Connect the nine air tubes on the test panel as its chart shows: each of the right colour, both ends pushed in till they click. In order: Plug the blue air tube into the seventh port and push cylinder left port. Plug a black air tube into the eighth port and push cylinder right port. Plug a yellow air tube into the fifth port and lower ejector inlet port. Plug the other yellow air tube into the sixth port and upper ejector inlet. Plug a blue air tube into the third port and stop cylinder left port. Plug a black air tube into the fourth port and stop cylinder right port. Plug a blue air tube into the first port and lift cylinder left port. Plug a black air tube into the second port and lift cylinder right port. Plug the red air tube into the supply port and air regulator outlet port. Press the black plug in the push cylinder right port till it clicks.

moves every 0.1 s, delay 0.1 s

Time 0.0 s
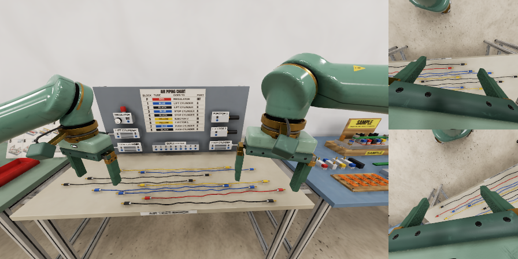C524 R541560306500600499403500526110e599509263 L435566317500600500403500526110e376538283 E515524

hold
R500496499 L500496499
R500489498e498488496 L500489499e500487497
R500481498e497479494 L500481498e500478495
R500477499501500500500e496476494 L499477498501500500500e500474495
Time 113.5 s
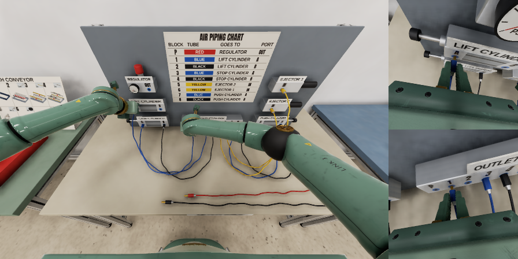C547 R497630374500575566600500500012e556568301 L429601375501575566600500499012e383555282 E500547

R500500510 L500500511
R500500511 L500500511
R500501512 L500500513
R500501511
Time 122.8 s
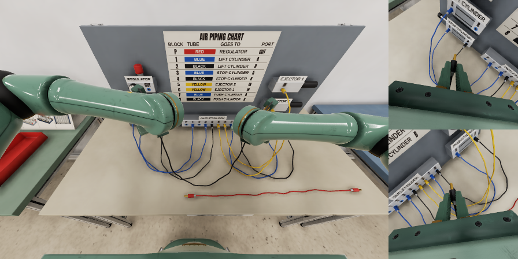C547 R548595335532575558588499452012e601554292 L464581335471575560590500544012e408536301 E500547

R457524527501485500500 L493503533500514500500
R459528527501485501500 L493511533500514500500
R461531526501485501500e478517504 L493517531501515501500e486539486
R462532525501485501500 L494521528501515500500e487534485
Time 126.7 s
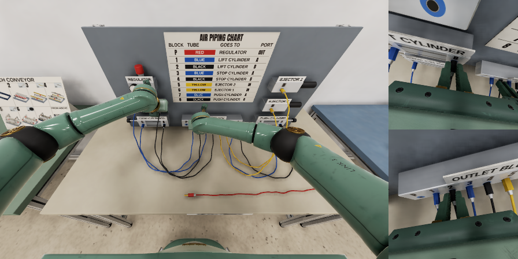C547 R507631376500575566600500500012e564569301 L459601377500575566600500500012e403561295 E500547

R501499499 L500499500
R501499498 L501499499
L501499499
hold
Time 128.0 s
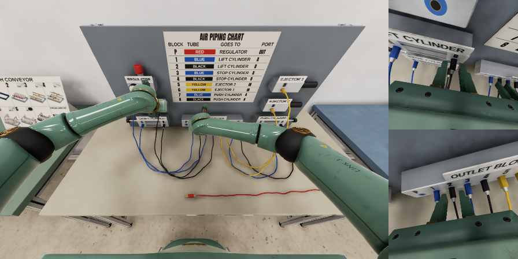C547 R507625370501574567600500498025e571568300 L459598373500575567600500500025e400560293 E500547

R533469469500511500500 L506487475500489500500
R541472472500512499500 L509492473500487500500
R546474474499513499500 L511497472500486500500
R547474474499513500500 L512501472500486500500
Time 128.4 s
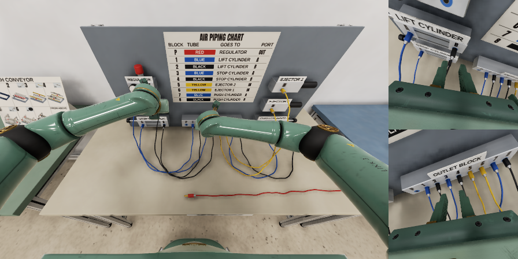C547 R522613358512574566599500483025e585565297 L461593362490574566599500516025e402560295 E500547

R547474474500513500509 L512505472500486501509
R547474475500514499500 L513507473500486501500
R547475476499514499500 L513508474499486500500
R548475476499513499500 L513509474499486500500
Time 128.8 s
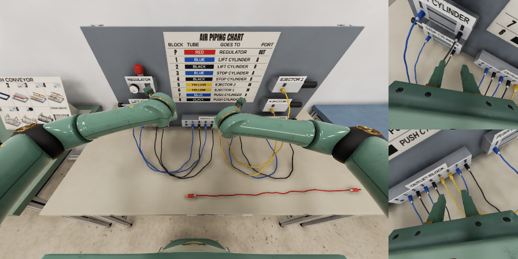C547 R541602347524574563593501465034e600560292 L466596351476574563594500535034e410562298 E500547

R549475477499513500500 L514511474500487500500e523490512
R549476478499514500500 L515512475500487500500e524476515
R549475479500514499500 L513512476500486500500e527467516
R550475479500513499500 L513512476500486500500e531464515
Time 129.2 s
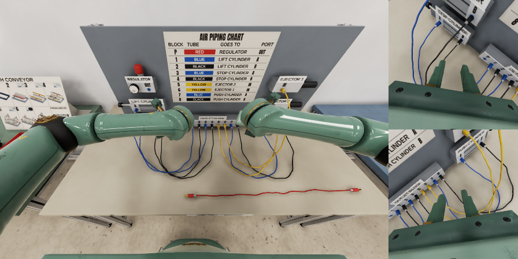C547 R562591337535574557585501448034e613551283 L472601340465574557585500553034e420554304 E500547

R551478478499513500500 L512512476499486500500e533470511
R553482478499514500500 L512512476499486500500
R553492478499514500500 L513512476499486500500
R553504478500513500500 L513512476500486500500
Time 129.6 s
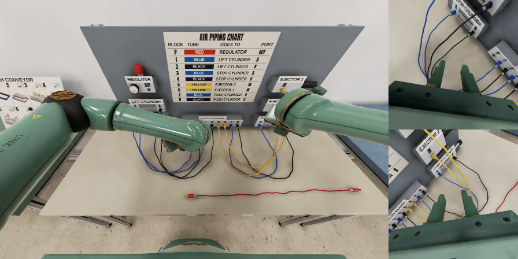C547 R583582328545574550574501433034e626544269 L477606330454574548572500569034e434544307 E500547

R552515479500513500500 L513512476500487500500
R550521480500513500500 L513512476500487499500
R548526481499513500500 L512512476500487499500
R547529482499513499500 L512513476499486500500
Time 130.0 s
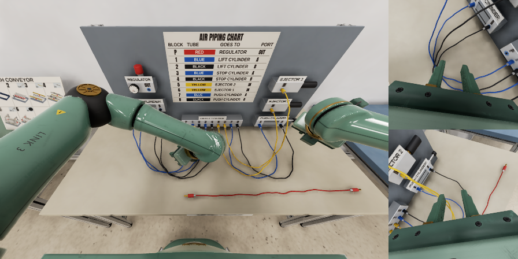C547 R605589320553574540560501420034e634544252 L482612320445574539557499582034e447542307 E500547

R546530482500513499500 L512513476499486500500e525505496
R545530482500512500500 L513513477500487500500
R545530482500512500500 L512513477500487499500
R545530483501512500500 L512512477500487499500e519510494
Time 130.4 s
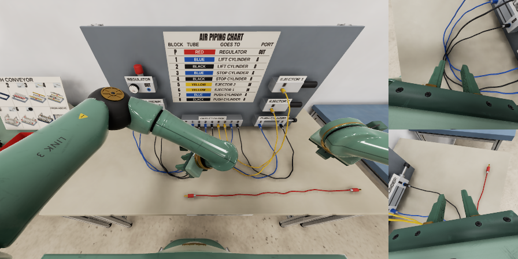C547 R625602312560574529544500410034e636543241 L488617309438574526539500592034e458544304 E500547

R545530483500512500500 L512512476499487500500e517512494
R545529482500512500500 L512513476499487500500
R545530482500512500500 L511515478500487499500
R544530483500512501500 L510516479500487499500
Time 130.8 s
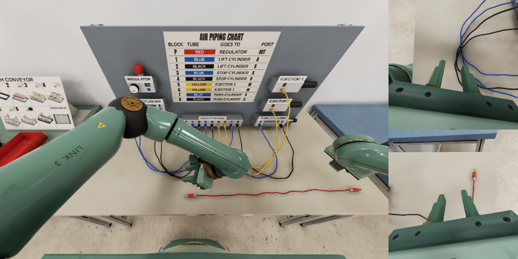C547 R645615304565574518527500404034e637542236 L493623299434574513520500598034e466548302 E500547

R543530484501512501500 L509518480500487500500e511517492
R542532484501512500500 L508520483500487500500e507523492
R537530486500510500500 L507519487500490500500e504523493
R530525488500508500500 L505517490500493499500e503519494
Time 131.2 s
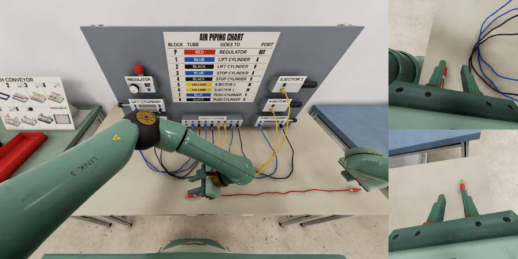C547 R664629297567574506510500400034e637545237 L496631292433574501501500600034e470557298 E500547

R519517492500505500500 L503512493
R507507497 L500505497500499500500
hold
hold
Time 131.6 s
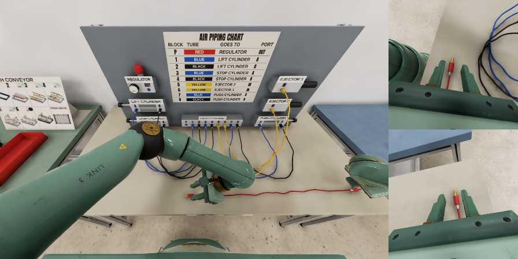C547 R671635294567574502504500400034e636547239 L498635290433574497496500600034e470560297 E500547

hold
hold
R498507499500501500487 L499507499500500500487
R496515498 L499515499e497518495
R496517498 L498518499e494523494
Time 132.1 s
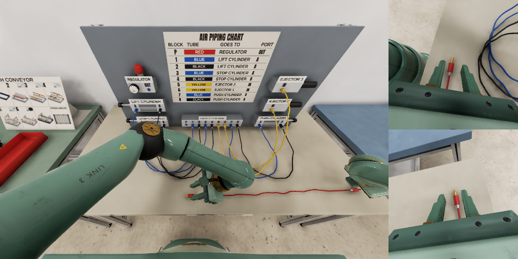C547 R670637294567574502503500400022e636548240 L497637290433574498497500600021e470563296 E500547

R498515499501500500500 L498516499e495519494
R499512500 L498512499
R500508500 L499508499
R500504499 L499505499
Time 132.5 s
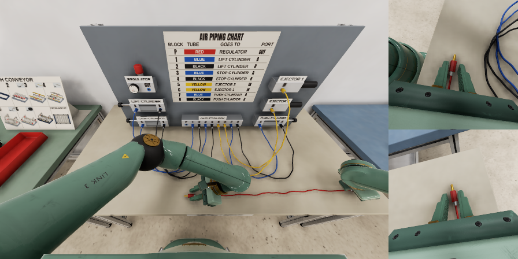C547 R669643294567574502503501400021e635551242 L497643289433574497496500600021e469569294 E500547

hold
hold
R499500500500500500479 L500502499500500499479
hold
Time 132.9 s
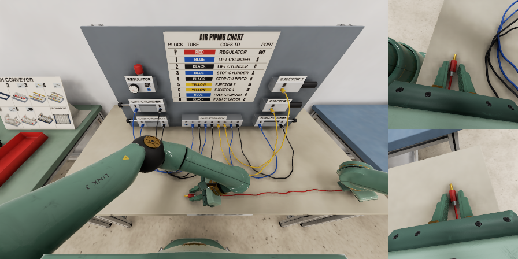C547 R669644294567574502503501400021e635551242 L497644289433574497496500600021e469569294 E500547

L499502500
hold
R500497501 L499500500
R497485501 L498493500
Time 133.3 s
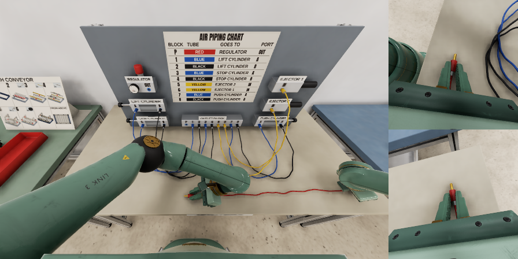C547 R669644294567574502503501400012e635551242 L497643289433574498497500600012e469569294 E500547

R492471501500498500500 L497483500501501500500
R482462502500494500500 L496474501500504500500
R472460506500491500500 L495470503500507500500
R463463510500490500500 L494469507500510500500
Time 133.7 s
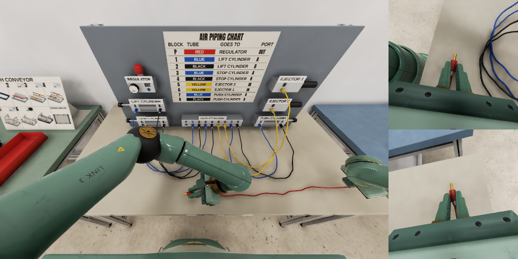C547 R662630296566574508511501401012e637544236 L495634290434575502502499600012e467561298 E500547

R458468512499489500500 L492469510500511501500
R456472513499489500500 L491469512499512501500e490477509
R454473514500489500500 L490470513500512501500
R453474515500489499500 L489471515500513500500
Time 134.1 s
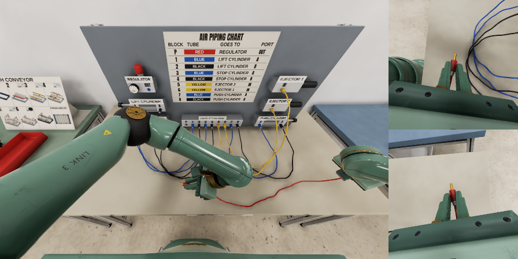C547 R643617301564575518527501404012e637542234 L492621295435575514520500598012e463550303 E500547

R453474515500488499500 L489472516500513500500
R453474515500488500500 L489472517500512501500
R453474515500489500500 L489473516500512501500e488471504
R454474514500489500500 L489473516500512501500e487468503
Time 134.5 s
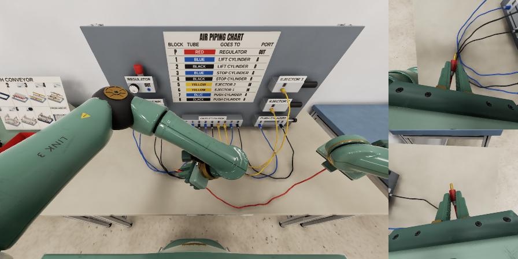C547 R624606307561574529543500410012e637544240 L487609302439575526538500592012e456539305 E500547

R453474515500489500500e494504527 L488472517500512501500e484471503
R453475515500489500500 L488473517500512500500e480475502
R453474515500488500500 L488473517500512500500e480474500
R452475515500488500500 L488472516500512500500
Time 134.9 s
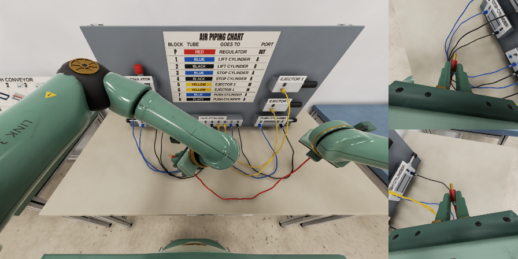C547 R604595314554574539557501418012e633546252 L482598309445575536555500584012e448527306 E500547

R452477515500489499500 L488472516500513500500
R450482516500489499500 L488473517500513501500
R449488517500488500500 L488474517501512501500
R448494517500488500500 L488473517501512500500e471486496
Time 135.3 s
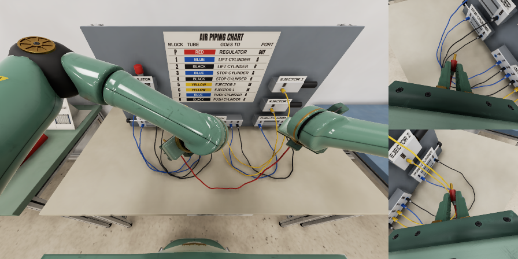C547 R583587321548574547571500429012e625546271 L477586317452575547570500572012e436521305 E500547

R448500516500489500500 L488472517500512500500
R447504516500489500500e466500537 L488472517500512500500
R447507517500488501500e465500532 L487473517500512500500
R448509517500488501500 L487474517501512501500e469499493
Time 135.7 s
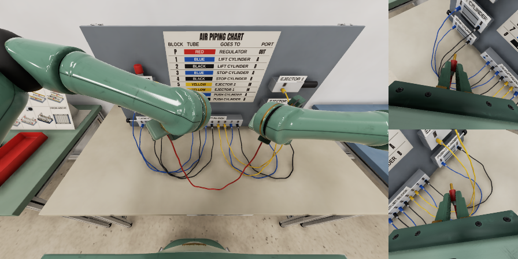C547 R560589329539574554581500442012e610546288 L472574325462575554582499558012e422519303 E500547

R449512518500488500500 L487475518501512501500
R451515519500488500500 L487477520500513500500
R452518520501488501500 L486480522500513500500
R453521520501488501500 L485484525500512500500
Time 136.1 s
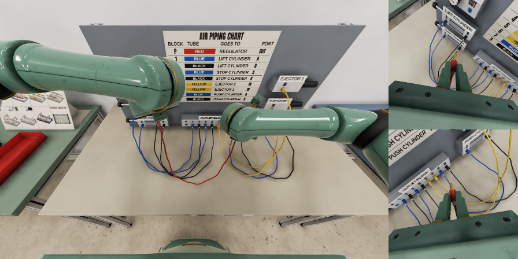C547 R539595337530574560590499456012e594553297 L467564333473575561591500541012e409523300 E500547

R455523520501487501500 L484488527500512500500
R456525521501487501500e471527501 L484495529501512500500
R457527522500488501500e471524500 L483501529501512500500
R458527522500488501500 L484507529501512500500
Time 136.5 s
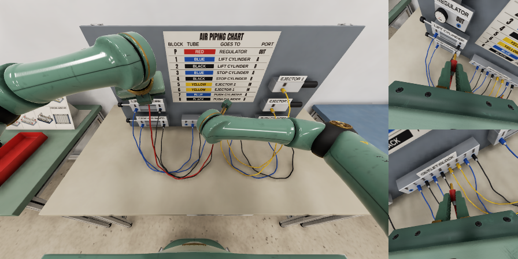C547 R519606346519575564596499472012e580565299 L460561346485575565597499524012e399539297 E500547

R458527522501487501500 L485512529501513501500
R459527523501487501500 L486514528501513501500
R459527523501488500500 L487515527500512500500
R460528524501488500500 L490516526500510499500
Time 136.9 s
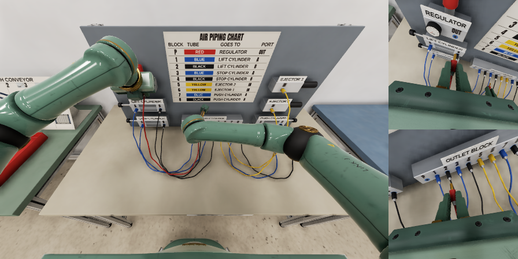C547 R501618356508574566599499489012e566568300 L453566358496575566600500506012e395552292 E500547

R465528524501489501500 L492516524501507499500
R474525523 L496515519
R483519519500497501500 L499513513500501500500
R492511511 L501508507
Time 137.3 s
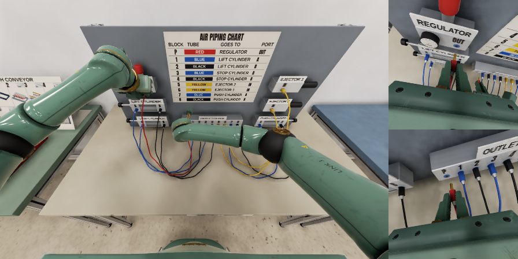C547 R489628365501574567600500499012e552570299 L451573367500574567600500500012e395557291 E500547

R499504504
hold
hold
hold
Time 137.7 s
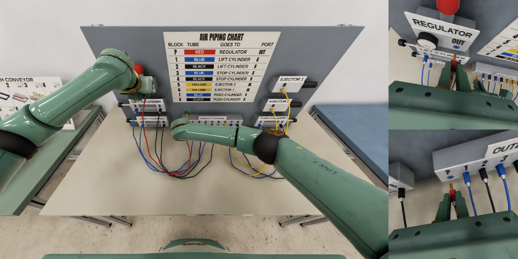C547 R488629367500574567600500500012e551570299 L451574368500574567600500500012e395557291 E500547

hold
R501500500
hold
R501500499
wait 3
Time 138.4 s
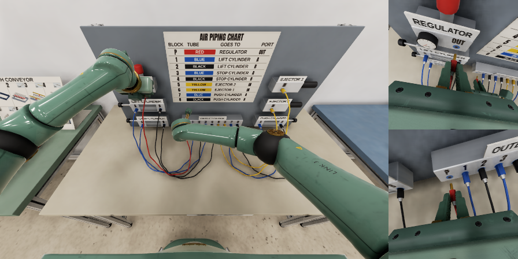C547 R489630366500574567600500500012e552570299 L451574368500574567600500500012e395557291 E500547

R500500500
hold
hold
hold
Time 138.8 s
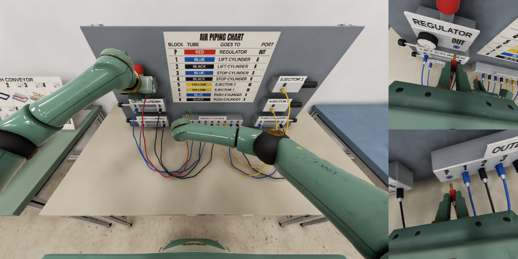C547 R489630367500574567600500500012e551570299 L451573368500574567600500500012e395557291 E500547

hold
R500500504 L499499504
R500500509 L499500509
R499500509 L500500509
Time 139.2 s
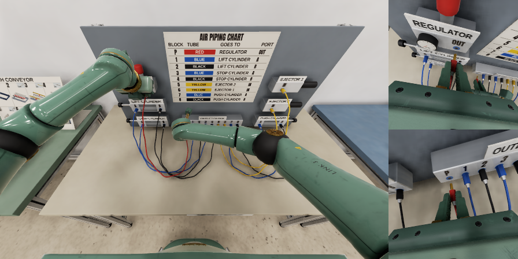C547 R489630369500574567600500500012e550570299 L451574370500574567600500500012e396557292 E500547

R499499506 L500499506
R500499504 L500499504
R501499504 L500499504
R500499504 L500500504
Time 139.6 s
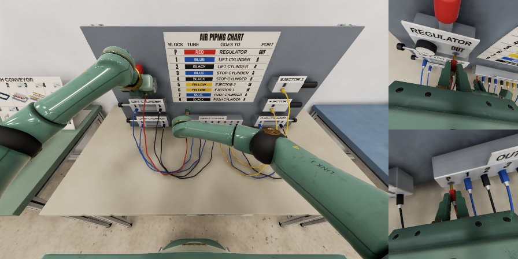C547 R489630371500574567600500500012e549570299 L451574372500574567600500500012e397557293 E500547

R500499504 L500499504
R500499503501500500500
hold
hold
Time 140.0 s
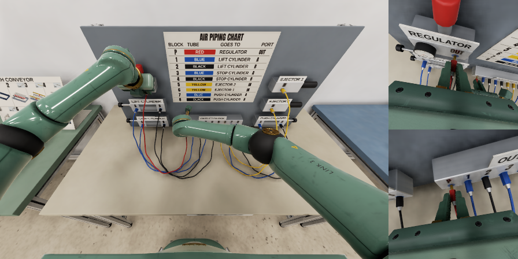C547 R488630372500575567600500500012e548569299 L451574373501575567600500499012e398557293 E500547

hold
R501499504 L500500504
R501499508 L500500508
R501499511501500500500 L500500510
R501500511 L500500510
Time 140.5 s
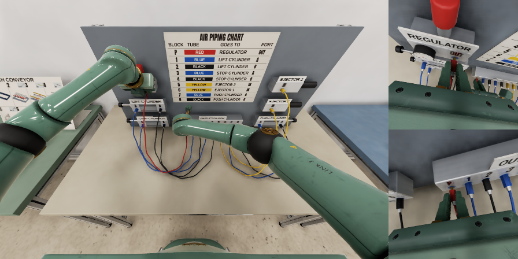C547 R489630374500575567600500500012e546569300 L451574375500575566600500500012e399557294 E500547

R500500511 L499501511
R501500512 L499501512
hold
hold
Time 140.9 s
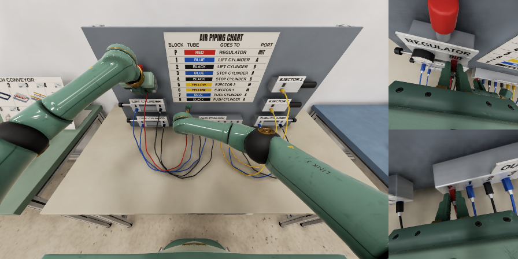C547 R488631376500575566600500500012e545569300 L451574377501575566600500499012e400557296 E500547

R501500504 L500500505
R501499501 L500500501
R501499499 L500500500
R501499498 L500500499
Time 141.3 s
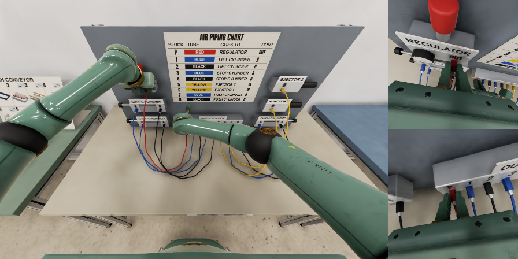C547 R489630375500574567600500500012e546569299 L451574376501575566600500499012e399557294 E500547

L500499499
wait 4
L500499498
hold
L500499497
hold
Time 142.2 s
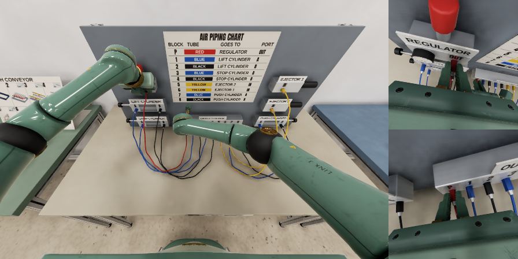C547 R488630375500574567600500500012e546569299 L451574376501574567600500499012e399557293 E500547

hold
R501499498500500500513 L500499497500500500513
hold
hold
hold
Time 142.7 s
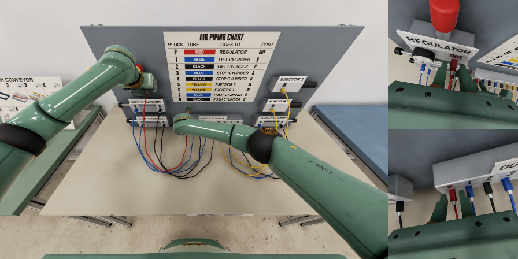C547 R489630375499574567600501500025e547569299 L451573376501574567600500499025e399557294 E500547

R500494494 L500496497
R501484484500501500500 L500490491
R509475476500504500500e524493506 L498484483500498500500
R520471471500507500500 L495483476500495500500
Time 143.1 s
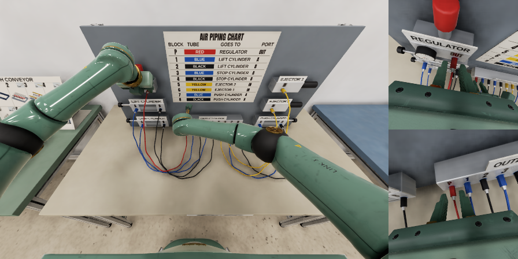C547 R490624369501574567600501498025e553568300 L450570372500574567600500500025e397555293 E500547

R531472470500508500500 L489490473500493500500
R539475472499509500500 L483499472500492500500
R543478474499510499500 L479506472500491500500
R544480475499510499500 L477511473499490500500
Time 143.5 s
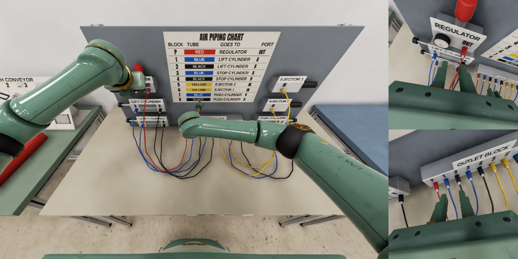C547 R505613357509574567599501486025e570566300 L444568360493574567599499512025e389554288 E500547

R545480475500510499535 L476513474499490500535
R546480475500510499500 L476514474499490500500
R546479476499510500500 L475514474500490500500
R547479477499510500500 L475514474500490501500
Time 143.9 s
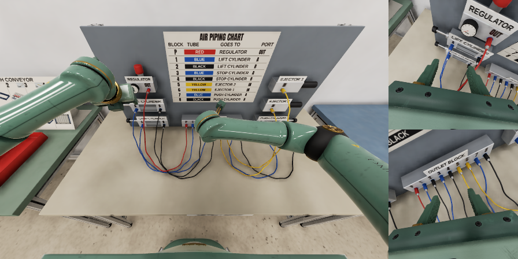C547 R524604346518574565596501472060e586565297 L433574349483574565597499526060e381554280 E500547

R548479480500510499500 L475514475499490501500
R549479483500510499500 L474515476499490500500
R550479485499510500500 L473515478499490500500
R549479485499510500500 L472515479500490500500
